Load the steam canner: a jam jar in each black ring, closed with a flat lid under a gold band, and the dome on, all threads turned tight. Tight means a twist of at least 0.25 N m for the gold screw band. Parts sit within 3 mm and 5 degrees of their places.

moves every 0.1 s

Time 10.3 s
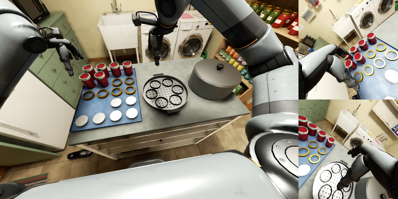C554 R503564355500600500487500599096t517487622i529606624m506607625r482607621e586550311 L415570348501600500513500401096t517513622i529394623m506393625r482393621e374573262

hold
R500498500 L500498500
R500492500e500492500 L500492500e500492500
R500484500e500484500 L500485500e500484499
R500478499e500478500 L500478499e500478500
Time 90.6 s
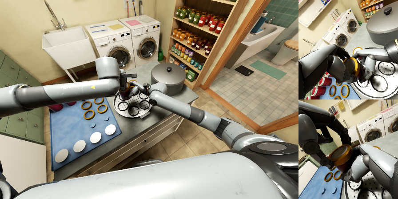C554 R459625352414543472469500595059t517512624i527586625m506588624r486543556e578610285 L461608352498600501502501400065t518493624i527413625m506411625r486457556e383558282

L499499498499544501500e481487475
L499499498500544500500
L499499499500545500500t501470496i499517499
Re501499501 L499499499500544501500e496483494
L499499500500543501500
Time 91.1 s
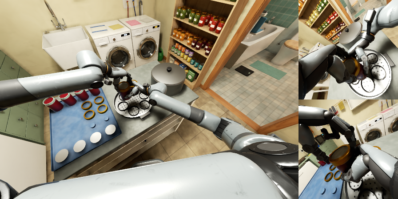C554 R459625352414543472469500595059t517512624i527587625m506588624r486543556e578610286 L460608351497600504428501431065t517493624i527413625m506411625r486457556e377551273

L499499500500542501500
L499499500500542501500
L499499500499543501500
L499499500499544501500
L500499500500545501500
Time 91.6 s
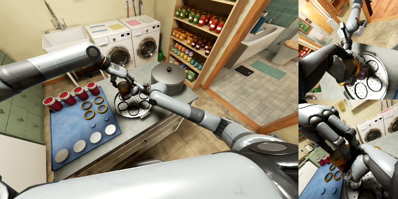C554 R459625352414543472469500595059t517512624i527587625m506589625r486543556e578610286 L460608352500600506400499503065t517493624i527413625m506411625r486457556e382553281

L500499500500545501500
L500499499500543502500e527506527
L500499499500541502500
L500499500500535502500
L501499500500529501500
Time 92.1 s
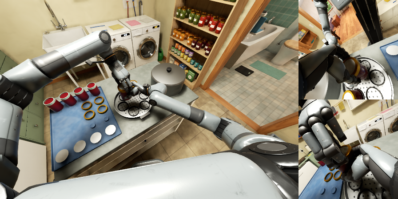C554 R459626352414543472469500595059t517512624i527587625m506589625r486543556e578610285 L460609352502600506428498569065t517493624i527413625m506412625r486457556e396558294

L500498500500522501500
L500499499500515501500t500469495i500516499e511495508
Re501501502 L500499499500508501500
Lt497469495i500516499m500516497
hold
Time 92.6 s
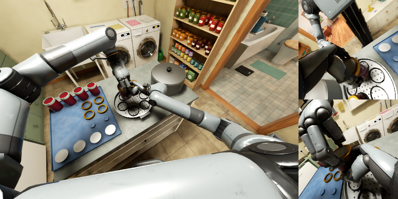C554 R459625352414543474471500596059t518512624i527586625m506588624r486543556e578610285 L460608352503600505442498581064t519493624i527413625m506412625r486457556e402555297

Lt497471496i500515499
L500499499501502501500t496472496i500515499m500515497
L500499499501504501500i500514500m500515498
L500499499501507501500t496472497i500514500m500514498
L500499499501508500500t496473497i500513500
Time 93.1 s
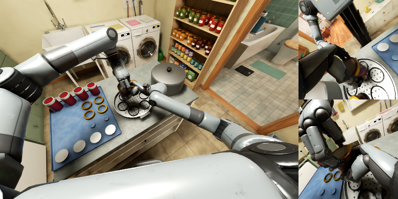C554 R459625352414543474471500596059t518512624i527586625m506588624r486543556e578611285 L460608352502600505446497584065t518494624i527413625m506412625r486457556e402556298

L500499499500508500500i500514500
Lt496471496i500514499m500515498
L500498499501503501500t496470496i500514499
Li500514499
Rt500529494m500487499 Li500514499
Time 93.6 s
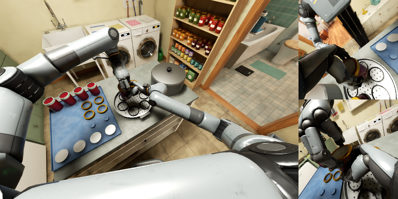C554 R459625352414543474471500596058t518512624i527586625m506588624r486543556e578611284 L460608352502600505449497586064t518494624i527414625m506413625r486457556e403556299

Rt500525496i499490500m500489500 Lt496471496i500514499
Rt500510499i500496500m500495500 Li500513499
R501499499t500499500i500501500m500499500 Li500513499
R502499499t500499500m500501500 L500499499t496472496i500513499
R503499500t500499500i500502500m500501500 Lt498473497i500513500
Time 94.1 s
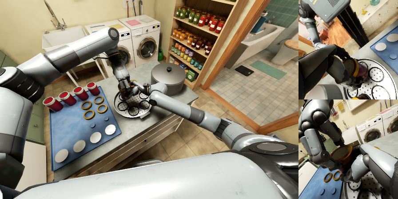C554 R460625352414543473470500595063t519509624i527588625m506591624r486543556e578610285 L460608352502600505450497587064t512493623i527414625m506411625r486457556e403556298

R513498503t500499500i500502500m500501500 Lt502473497i500512499m500516497
R528496508t500496500i500504500m500503500r500500501 L501498501t504474497i500512499
R543494514t499488500i501508500m500510500r500499505 L511498510500493500500t505473497i500513499
R553493517t499484500i502515498m500515500r500497506 L523498522499482501500i500512499
R558493520t499483498r500498507 L537498534499473501500t503474498i500512500
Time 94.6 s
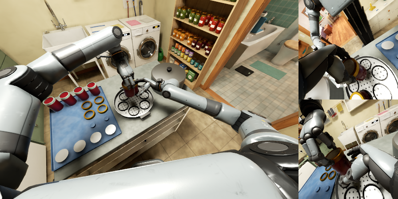C554 R480623358414543473470500595092t518495624i529602624m506604625r487540561e593598287 L467608358501600504436497577064t514493624i527414624m506411625r486457556e408556301

R559492520t499489498i501507499m500506500r500499505 L544498542499467500500i500512500
R558491519i500502500r500500504 L546502544499463500500t503474498i500512500m499515498
R557491518 L544508542500460500500t504472497i500513500m499516498
R556492518 L530527529500459499500t504469496i500514499m499517497e509509502
R554492517r500500501 L514545514500461499500i500514499
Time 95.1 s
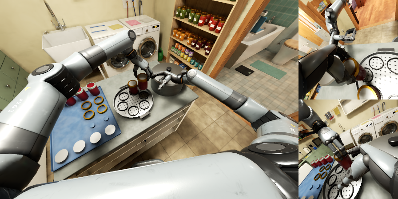C554 R511618369414543473470500595096t517487622i529606623m506607624r487540566e602589281 L487617377498600500401498517064t515494624i527414625m506412625r486457556e425558306

R542494514 L501547503500469499500i500514499m499517497
R528496510 L498535500501479498500t504468496i500514499m499517497
R515498505 L499518499501488498500i500514499m499517497
R507499501 L501505499
R503500499500500501500
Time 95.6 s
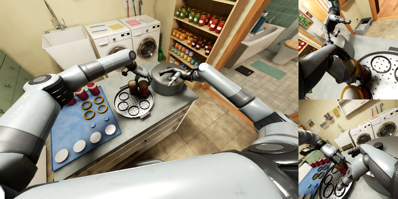C554 R522617372414542472469500595096t517487622i529606623m506607624r487540567e604589279 L487630378500600499401500490064t516494624i527414625m506412625r486457556e418565304

hold
hold
hold
hold
R500499499
L501498499
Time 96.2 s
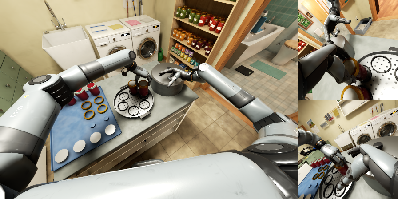C554 R522617372414542472469500595096t517487622i529606623m506607624r487540567e604589279 L487630378500600500401500490064t516494624i527414625m506412625r486457556e418565303

hold
hold
L500506495503500500500
L501512491505500500500
L500512491504500500500t505468496i500514499m499517498
L500508495e496500499
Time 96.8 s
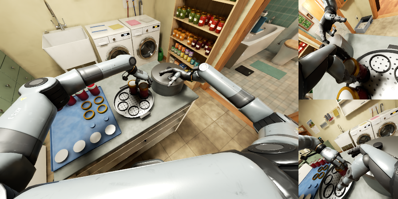C554 R523617372414542472469500595096t517487622i529606623m506607624r487540567e604589279 L488635375500600504401501490064t516494624i527414625m506412625r486457556e414567302

L500507498
L501506500
hold
L500502498
Lt502468495i500514499m499516497
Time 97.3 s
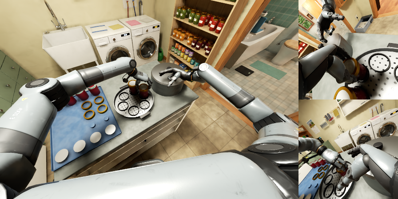C554 R522617372414542472469500595096t517487622i529606623m506607624r487540567e604589280 L488637375501600505401501490064t518494624i527414625m506413625r486457556e414568302

hold
L500504499t501476498i500510500m499512498
L500503499t500492500i500504500m500504500
L500501499t500501500i500499500m500499500
L500502499i500499500m500499500
